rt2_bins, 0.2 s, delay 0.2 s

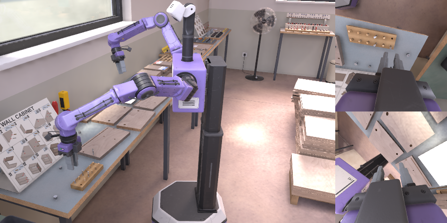R 454 -271 1083, -27 37 -89, 52 -72 -45, 44. L 559 553 919, 0 0 -100, 31 95 0, 19. Base. Camera 160 1604 1663, 0 -91 -42, -100 0 1

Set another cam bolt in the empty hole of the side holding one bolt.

0 128 128 128 128 128 128 135 128 128 118 128 128 128 204 128 128 128
